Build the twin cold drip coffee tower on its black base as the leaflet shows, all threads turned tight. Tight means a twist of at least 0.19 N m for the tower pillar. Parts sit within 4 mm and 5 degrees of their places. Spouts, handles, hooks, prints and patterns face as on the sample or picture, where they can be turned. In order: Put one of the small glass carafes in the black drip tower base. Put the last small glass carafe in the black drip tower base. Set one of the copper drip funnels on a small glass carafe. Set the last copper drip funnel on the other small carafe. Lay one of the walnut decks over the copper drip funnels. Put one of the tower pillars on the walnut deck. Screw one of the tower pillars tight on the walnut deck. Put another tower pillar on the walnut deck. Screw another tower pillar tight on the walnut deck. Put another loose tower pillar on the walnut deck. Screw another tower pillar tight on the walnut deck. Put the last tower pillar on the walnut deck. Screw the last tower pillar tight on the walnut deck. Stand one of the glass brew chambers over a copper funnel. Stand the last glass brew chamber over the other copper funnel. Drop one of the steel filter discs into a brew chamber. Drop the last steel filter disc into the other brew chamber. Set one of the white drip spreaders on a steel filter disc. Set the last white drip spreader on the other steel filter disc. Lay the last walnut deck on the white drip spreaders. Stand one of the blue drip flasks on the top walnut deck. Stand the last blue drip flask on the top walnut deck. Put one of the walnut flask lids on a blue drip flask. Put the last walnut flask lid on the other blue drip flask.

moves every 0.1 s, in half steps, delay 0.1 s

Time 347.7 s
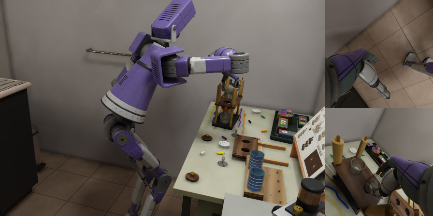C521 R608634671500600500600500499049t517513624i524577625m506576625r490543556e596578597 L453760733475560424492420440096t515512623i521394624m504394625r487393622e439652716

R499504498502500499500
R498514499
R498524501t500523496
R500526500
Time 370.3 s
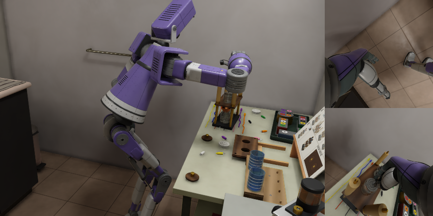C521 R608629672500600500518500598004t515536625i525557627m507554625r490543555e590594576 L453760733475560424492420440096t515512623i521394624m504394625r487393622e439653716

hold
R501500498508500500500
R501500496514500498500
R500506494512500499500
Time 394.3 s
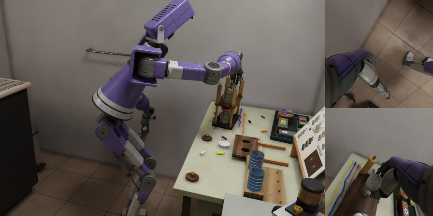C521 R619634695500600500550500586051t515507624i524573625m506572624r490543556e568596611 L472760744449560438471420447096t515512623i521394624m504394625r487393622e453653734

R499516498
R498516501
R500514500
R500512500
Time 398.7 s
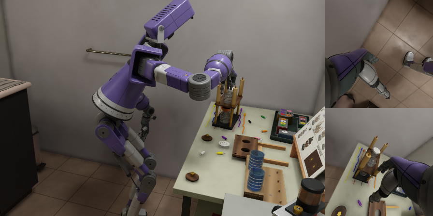C521 R593624631500600500557499582083t515497624i523595626m507596625r490540566e544596549 L472760744449560438471420447096t515512623i521394624m504394625r487393622e453653734

R502540394500506500500
R504552400e430500457
R503570418498504501500
R502590437
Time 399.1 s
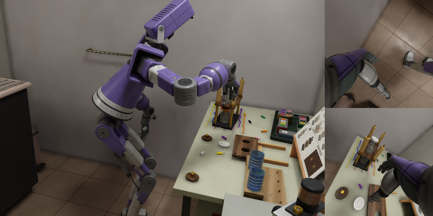C521 R593632610500600501560499580083t515497624i523595626m507596625r490540566e529597538 L472760744449560438471420447096t515512623i521394624m504394625r487393622e453653734

R501606465
R502612483
R501614496
R500608500
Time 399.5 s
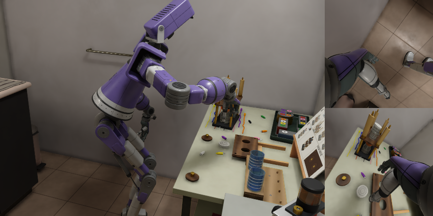C521 R594650601500600500561500579083t515497624i523595626m507596625r490540566e522601535 L472760744449560438471420447096t515512623i521394624m504394625r487393622e453653733

R498596501e506526509
R498580501
R500554500
R501534502
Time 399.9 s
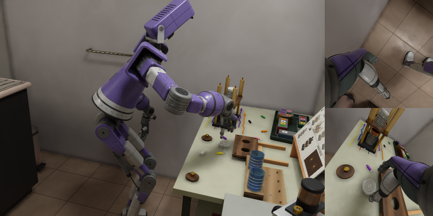C521 R594673601500600500561500579083t515497624i523595626m507596625r490540566e523607537 L472760744449560438471420447096t515512623i521394624m504394625r487393622e453653733

hold
R500504500
hold
hold
hold
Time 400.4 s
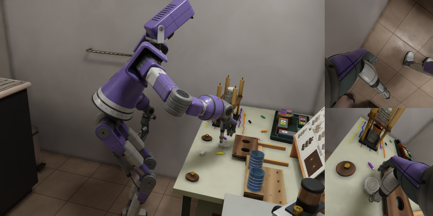C521 R594677601500600500561500579083t515497624i523595626m507596625r490540566e524609537 L472760744449560438471420447096t515512623i521394624m504394625r487393622e453653734

R498514499t500506500i500496500m500495500
R498526499501500502500
R498536499t500505500i500496500m500495500
R500538500t500505500i500496500m500495500
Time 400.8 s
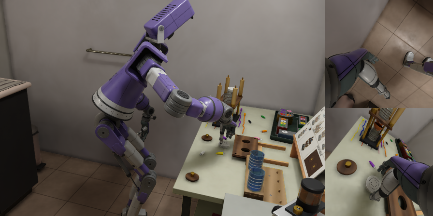C521 R593681600500600500561500579074t515503624i523592626m507591625r490540566e524610538 L472760744449560438471420447096t515512623i521394624m504394625r487393622e453653734

R500532500t500505500i500496500m500495500
R500522500t500505500i500496500m500495500
Rt500505500i500496500m500495500
Rt500505500i500496500m500495500
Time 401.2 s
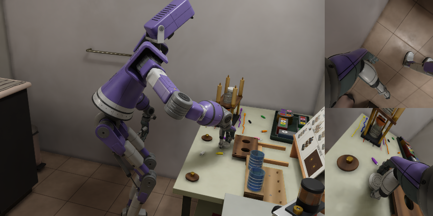C521 R593687600499600500561500579063t515508624i523587626m507585625r490540566e524613539 L472760744449560438471420447096t515512623i521394624m504394625r487393622e453653734

Rt500504500i500496500m500495500
Rt500504500i500496500m500495500
Rt500499500i500496500m499500500
Ri500495500m500501500
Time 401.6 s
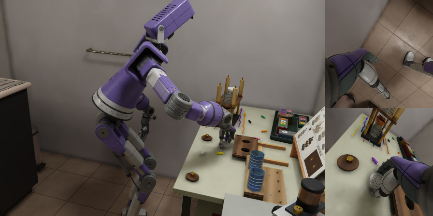C521 R593687600500600500561500579055t515512624i523583626m507581625r490540566e524613539 L472760744449560438471420447096t515512623i521394624m504394625r487393622e453653734

Ri500495500
Rt500505500i500499500m500497500
Rt501513499i500498499m500494499r500501498
Rt501520498i500494499m500491498r500500497
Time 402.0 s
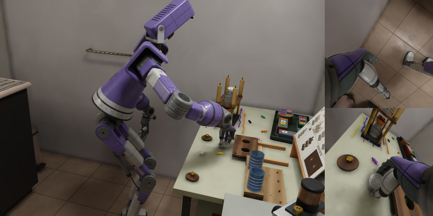C521 R593687600500600500561500579055t515510624i523579626m506581625r490540566e524613539 L472760744449560438471420447096t515512623i521394624m504394625r487393622e453653734

Ri499492499r500500497
Rt501518497i499490499m500490498r500500497
Rr500500497
R500496500r500500497
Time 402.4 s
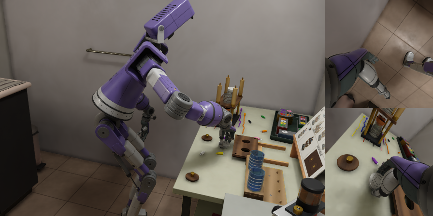C521 R593687600500600500561500579052t515514624i524580625m506580625r490540562e524613539 L472760744449560438471420447096t515512623i521394624m504394625r487393622e453653734

R500490500r500501497
R500482500
R500472500r500501498
R500452500
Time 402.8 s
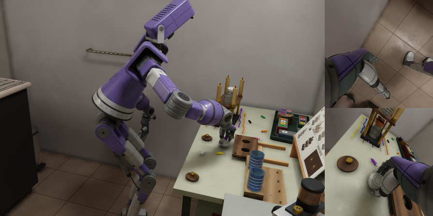C521 R593685600500600500561500579052t515513624i524580625m506579625r490541558e524612539 L472760744449560438471420447096t515512623i521394624m504394625r487393622e453653734

R501432502500502500500r500501498
R499408511500506500500
R496396522500512500500
R492394539500520500500e507466496
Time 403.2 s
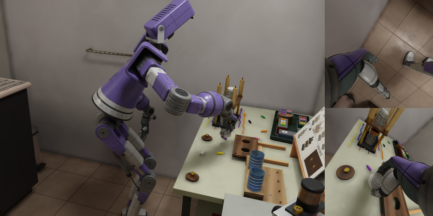C521 R593669602500600500563500578052t515513624i524580625m506579625r490542556e523608537 L472760744449560438471420447096t515512623i521394624m504394625r487393622e453653734

R487400553500528500500
R486414564500534500500
R486424572501538502500
R489430575501540502500
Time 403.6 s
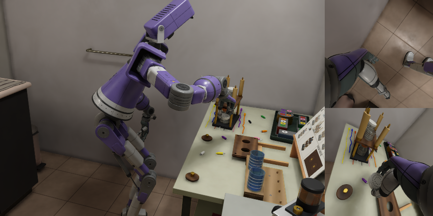C521 R591651611500600500576500566052t515513624i524580625m506579625r490542556e526603537 L472760745449560438471420447096t515512623i521394624m504394625r487393622e453653734

R492432579500542500500
R499432581500542500500
R505432581500540500500e594482580
R515432585500540500500
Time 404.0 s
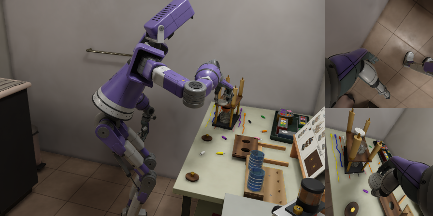C521 R589635629500600500593500538052t515513624i524580625m506579625r490542556e541603547 L472760744449560438471420447096t515512623i521394624m504394625r487393622e453653734

R523434585500540500500
R531436585500540500500
R538434589500540500500e566440623
R543436590500538500500e548410618
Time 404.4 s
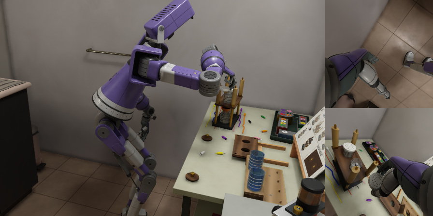C521 R594623644500600500599500514052t515513624i524580625m506579625r490542556e559596569 L472760744449560438471420447096t515512623i521394624m504394625r487393622e453653734

R546442587500536500500e530394610
R548464586500538500500e518412613
R548490585499536498500e511436611
R533540561501526498500e506488577
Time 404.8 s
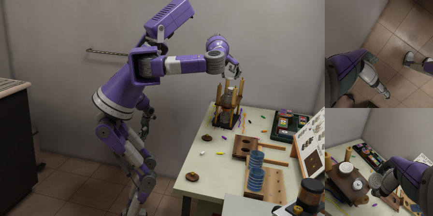C521 R603612663499600500599501486052t515513624i524580625m506579625r490542556e567578593 L472760744449560438471420447096t515512623i521394624m504394625r487393622e454653733

R519580532501514498500e507528542
R509598510e508546512
R503584503
R498560501
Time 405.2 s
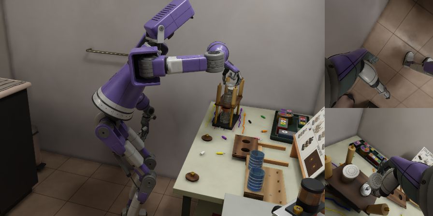C521 R608627672500600499596500473052t515513624i524580625m506579625r490542556e568580604 L472760744449560438471420447096t515512623i521394624m504394625r487393622e453653734

R498534499
R499516498
hold
hold
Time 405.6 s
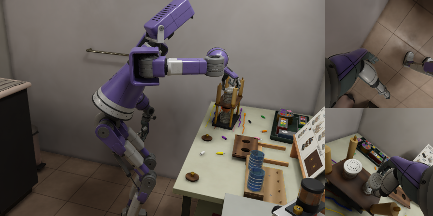C521 R608634671500600500596500473052t515513624i524580625m506579625r490542556e569585604 L472760744449560438471420447096t515512623i521394624m504394625r487393622e453653734

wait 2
R496500499
R493504498
R496512499
R498516499
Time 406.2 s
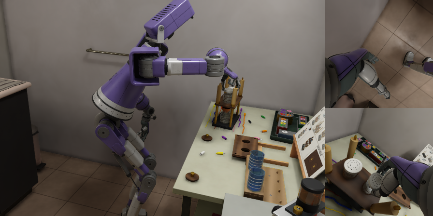C521 R607634671500600500596500474052t515513624i524580625m506579625r490542556e569585603 L472760744449560438471420447096t515512623i521394624m504394625r487393622e453653734

R500518500
R500514500
R500512500501502502500
R500510500
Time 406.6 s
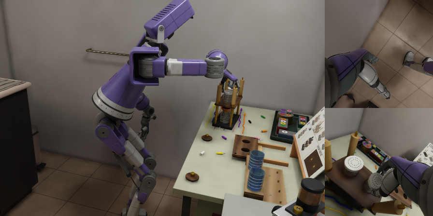C521 R607637671500600500596500474052t515513624i524580625m506579625r490542556e569587603 L472760744449560438471420447096t515512623i521394624m504394625r487393622e453653734

R500506500500500500500
hold
hold
hold
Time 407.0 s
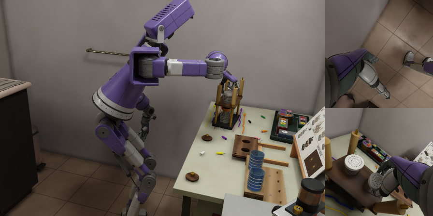C521 R607639671500600500596500473052t515513624i523580626m506579625r490542556e569588603 L472760744449560438471420447096t515512623i521394624m504394625r487393622e453653734

R500500500t500514499i499493500m500493499
Rt500505500i500498500m500498500
Rt500499500i500501500m500501500
Rt500499500i500501500m500501500
Rt500499500i500502500m500502500
Rt500498500i500502500m500502500
Rt500495500i500505500m500506500r500499502
Rt500490500i500510500m500511500r500499505
Rt500489500i500511500m500512500r500499505
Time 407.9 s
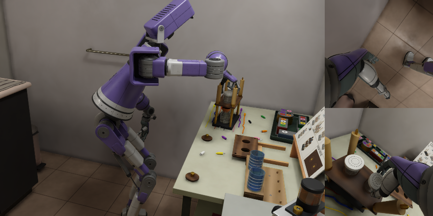C521 R607639671500600500596500473063t515508624i524585626m507585625r490542557e569588603 L472760744449560438471420447096t515512623i521394624m504394625r487393622e453653734

Ri500508500r500499506
Rr500499505
hold
Rr500500502
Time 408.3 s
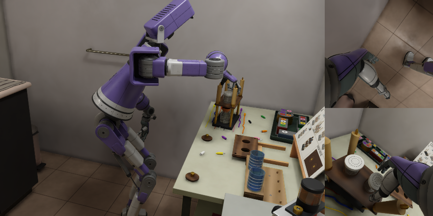C521 R607639671500600500596500473082t515498624i524595626m507595625r490540564e569588603 L472760744449560438471420447096t515512623i521394624m504394625r487393622e453653734

R500498500
R500496500
R500488500
R500478500
R500458500
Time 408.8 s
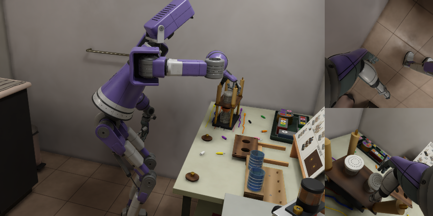C521 R607638671500600500596500473082t515498624i524595626m507595625r490540566e569587603 L472760744449560438471420447096t515512623i521394624m504394625r487393622e453653734

R499438498e498462499
R502418491500496500500
R504408482500490500500
R505430464500478500500
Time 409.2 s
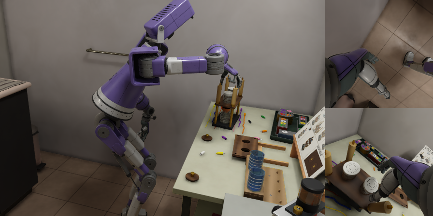C521 R607626671500600500597500474082t515498624i524595626m507595625r490540566e568581603 L472760745449560438471420447096t515512623i521394624m504394625r487393622e453653734

R508466444500470500500
R511498433500464500500
R512520430500462500500e480520402
R510536431500460500500e475524405
